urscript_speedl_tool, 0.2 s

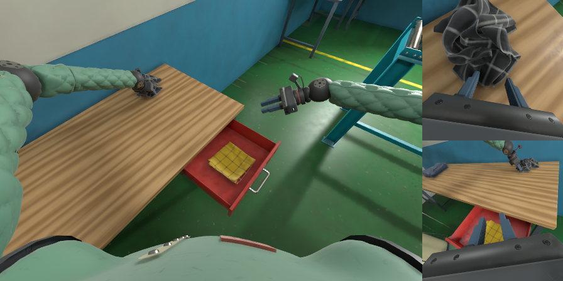R 224 537 549, -87 50 8, 9 0 100, 30. L -394 752 900, 1 85 53, 100 0 -3, 57. Base. Head 0 54. Camera 1584, 0 82 57, 100 0 0

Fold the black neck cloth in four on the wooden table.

speedl(in_tool([0.000, 0.000, 0.000, 0.00, 0.00, 0.00]), a=5) # right
rq_move(184) # right
speedl(in_tool([0.000, 0.000, 0.000, 0.00, 0.00, 0.00]), a=5) # left
rq_move(176) # left
set_base([0.000, 0.000, 0.00])
set_head([0.00, 0.00])
